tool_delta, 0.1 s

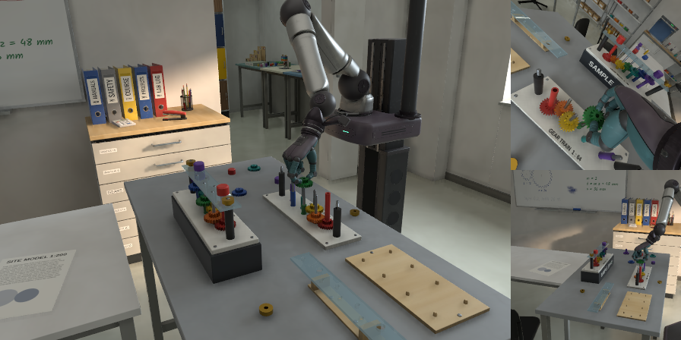R 121 424 1062, 7 99 -8, -78 0 -62, 12, tips 17 28 106, 18 65 108, 7 45 63, -10 43 56, -22 42 51. Base. Camera 532, -1 34 94, 100 4 0

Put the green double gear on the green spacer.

R500499504499500507488t500503498i501494497m500500500r500499500l500500500 B500500500
